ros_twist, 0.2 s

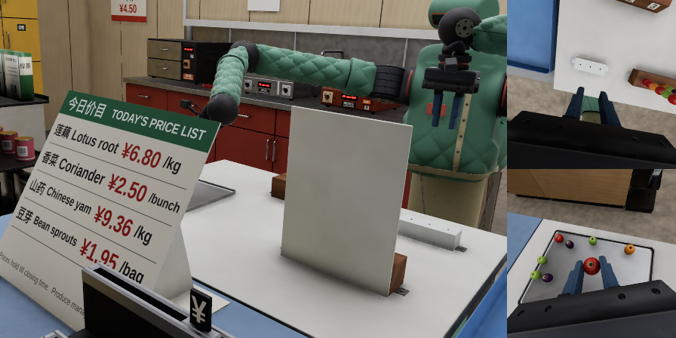R 857 -642 110, 24 -67 -70, -94 -33 0, 29. L 744 58 290, 0 0 -100, -16 -99 0, 28. Base. Camera 1924 207 476, -84 -46 -28, -49 87 5

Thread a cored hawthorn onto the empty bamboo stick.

right_twist: {linear: {x: -0.129, y: 0.156, z: 0.123}, angular: {x: 0.00, y: -0.02, z: 0.51}}
right_gripper: {position: 0.025}
left_twist: {linear: {x: 0.000, y: 0.000, z: 0.000}, angular: {x: 0.00, y: 0.00, z: 0.00}}
left_gripper: {position: 0.028}
cmd_vel: {linear: {x: 0.000, y: 0.000}, angular: {z: 0.00}}
